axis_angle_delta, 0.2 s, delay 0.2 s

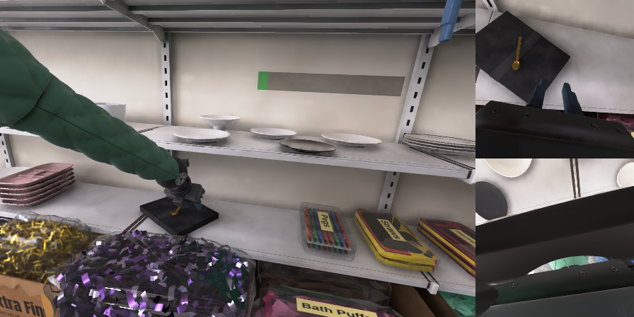R 640 33 621, 0 0 -100, 0 -100 0, 110. L 750 653 117, 62 -7 -78, -10 -99 1, 31. Camera 103 403 484, 95 15 -27, 17 -98 5

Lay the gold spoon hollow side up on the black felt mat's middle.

done
